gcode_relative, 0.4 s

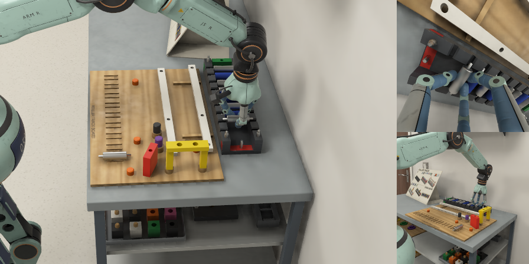R 655 18 914, -1 15 -99, -2 99 15, 18, tips 0 -21 146, 12 10 144, -11 10 144. Base. Camera 340 -1303 1951, 13 77 -63, 99 -11 6

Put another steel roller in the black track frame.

G91 G1 X0.2 Y0.3 Z-9.3 A0.0 B0.0 C0.0 S2.6
